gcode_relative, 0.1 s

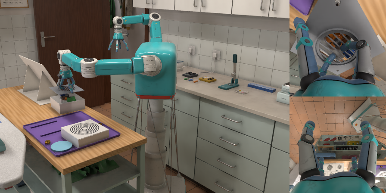R 326 -419 288, 0 0 -100, 0 100 0, 126, tips 0 -73 123, 72 0 123, 0 72 123, -72 0 123. L 563 143 125, 1 0 -100, 75 66 1, 21, tips 0 17 111, 89 0 115, 0 -17 111, -88 0 115. Base. Camera -89 1948 710, 8 -94 -32, -100 -9 1

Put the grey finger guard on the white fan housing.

T2 G91 G1 X-0.1 Y0.4 Z-4.1 A-0.1 B0.4 C-0.1 S6.6
